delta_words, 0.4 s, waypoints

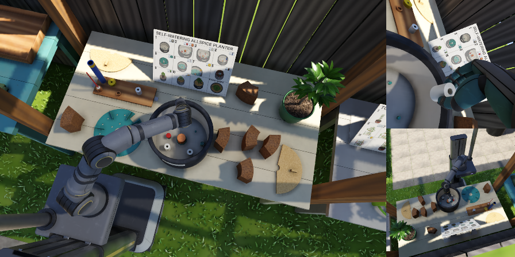R -46 1133 417, 17 99 -1, -24 5 97, 23, tips 12 21 104, 18 57 105, 3 56 105. Base. Camera 1395, 0 96 28, 100 0 0

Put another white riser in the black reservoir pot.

R right 54 down 86 near 29 cw 8 close 15t503514497i499490497m501496499
